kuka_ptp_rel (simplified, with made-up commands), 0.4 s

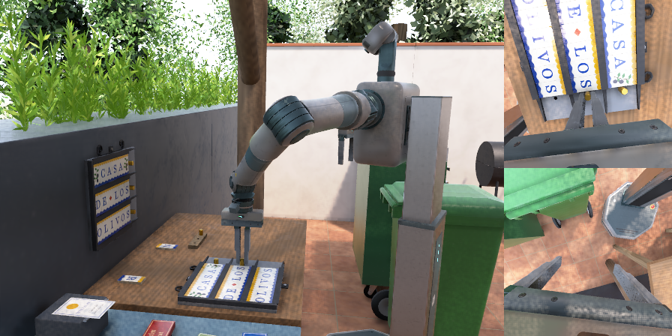R joints 91 88 -96 142 -94 87 -126, 345 -414 1037, 0 0 -100, 0 100 0, 128. L joints 52 91 -94 121 66 -55 -28, 318 533 836, 0 0 -100, 90 43 0, 14. Torso joints 802. Base. Camera -401 1556 1367, 55 -82 -18, -83 -56 1

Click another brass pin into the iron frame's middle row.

R: PTP_REL {A1 0.02, A2 -0.09, A3 0.03, A4 -0.04, A5 0.06, A6 0.05, A7 0.05}
L: PTP_REL {A1 -0.41, A2 -0.48, A3 -0.26, A4 -0.55, A5 -0.41, A6 0.56, A7 0.21}
L: GRIP(0.3)
